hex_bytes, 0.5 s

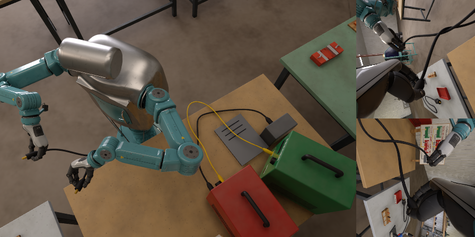R -596 1007 305, -52 70 -48, 71 4 -71, 17, tips 16 30 124, 21 63 125, 4 61 125. L -388 1004 187, -22 69 -69, 94 -3 -34, 17, tips 16 -29 124, 21 -62 126, 4 -61 124. Base. Camera 1334, -1 91 41, 100 1 0

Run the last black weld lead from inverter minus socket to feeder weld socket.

6916CD76978A7AB736F858008008008008008008008008006DD72C70181877A848F8F7EE8028088008008007FC7F5811800800800
